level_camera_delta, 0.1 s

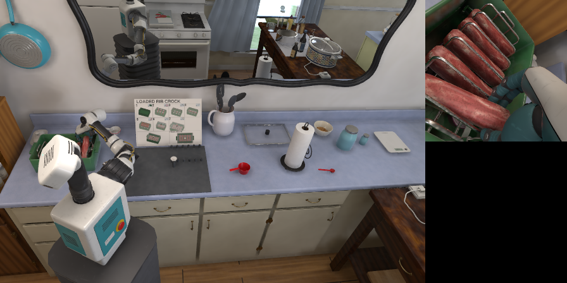R -661 1199 1296, -2 98 18, -100 0 -10, 30, tips 15 25 124, 24 69 126, 6 70 125, -10 43 55, -22 42 51. Base. Camera 1312, 5 66 75, 100 -7 0

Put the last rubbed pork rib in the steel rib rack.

R500500500500500500504t500497500i500503500m500503500r500500500l501500500 B500500500
